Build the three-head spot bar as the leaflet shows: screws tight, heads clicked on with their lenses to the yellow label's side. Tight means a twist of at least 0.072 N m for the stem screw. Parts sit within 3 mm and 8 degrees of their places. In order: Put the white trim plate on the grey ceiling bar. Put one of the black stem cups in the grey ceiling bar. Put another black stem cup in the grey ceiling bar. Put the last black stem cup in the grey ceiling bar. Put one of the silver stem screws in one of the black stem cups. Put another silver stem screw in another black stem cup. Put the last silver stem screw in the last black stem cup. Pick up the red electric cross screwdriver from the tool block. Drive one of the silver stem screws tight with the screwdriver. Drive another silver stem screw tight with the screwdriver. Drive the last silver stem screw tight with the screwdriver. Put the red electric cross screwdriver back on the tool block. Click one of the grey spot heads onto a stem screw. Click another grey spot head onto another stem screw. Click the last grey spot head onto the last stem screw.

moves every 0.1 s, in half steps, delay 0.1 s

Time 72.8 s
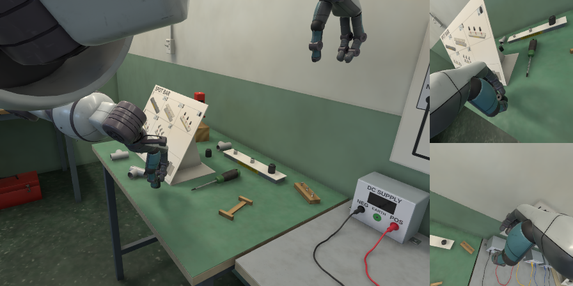C521 R566509428500600500591500541066t521514653i529601655m506601654e569456304 L457605443500600506479506402018t522462653i529424654m506423654e352555471

L550474509512490503500t502488497i500508498m500503499e580500504
L536488502508492503500e570470520
L527492501505494502500t501489497e578422544
L525488507505494502500t501491498i500507498e582398549
L526492509504492505500t501490498i500508498e576412534
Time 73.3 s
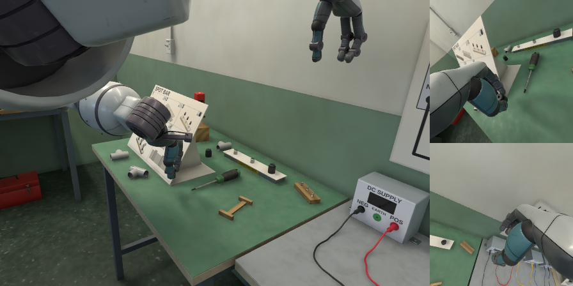C521 R566509428500600500591500541066t521514653i529601655m506601654e569456304 L467600445498599514486514402017t522461653i530424654m506423654e373542479

L527492506504492505500t501489497m500504499e571430522
L528490505503492503500e570434515
L547486508504484505500t501490497m500503499e602414510
L573476516508474508500t501492498i499506498m500502500e642390495
L592472521507468510500e645398478
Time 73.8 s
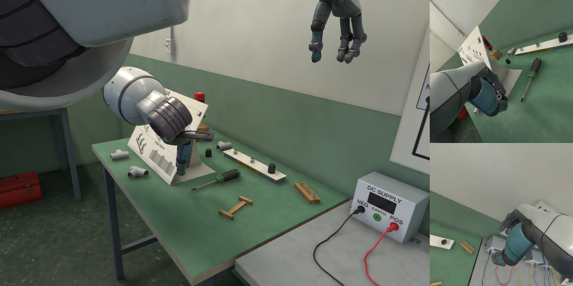C521 R566509428500600500591500541066t521514653i529601655m506601654e569456304 L478597448491598519499519402017t522461653i530424655m505423654e399520482

L599476527502466510500t501493498e625426467
L597480536499466507500i500506498e607434464
L592478547497468503500t501494498i500505498m501501499e594424461
L588480558496470500500t501493498e574442464
L586486563494474496500t501492498e553478471
